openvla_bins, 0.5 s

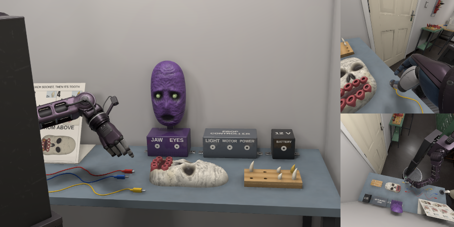R -122 119 1276, 56 73 39, 31 26 -92, 7, tips 13 25 103, 13 53 105, 5 36 62, -8 34 55, -18 33 50. Base. Camera 1390, -5 -96 -28

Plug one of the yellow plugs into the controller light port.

111 177 128 131 179 144 42 128 128 128 128 128 128 128 128 128 128 128 128 128 128 128 128 128 128
